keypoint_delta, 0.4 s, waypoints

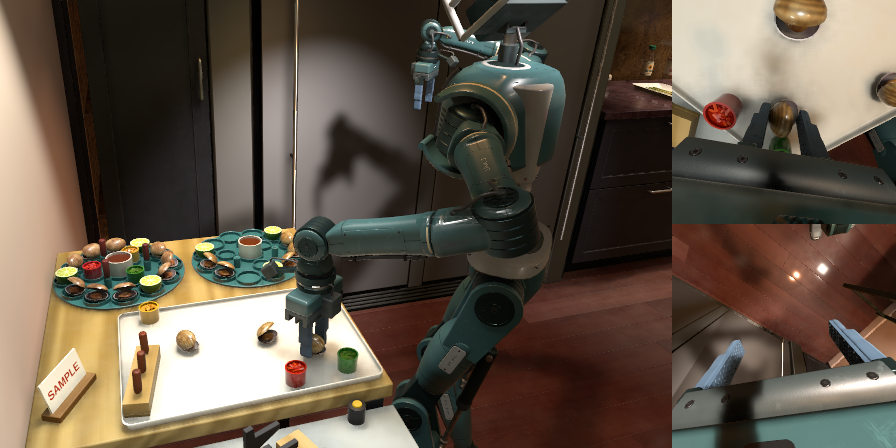R 287 413 1800, 0 100 0, -41 0 -91, 110. L -12 638 857, 1 100 0, 54 0 84, 35. Base. Camera 671, 2 42 91, 100 -4 0

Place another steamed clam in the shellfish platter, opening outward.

R500500500 L481448554493500499506500502 B500500500
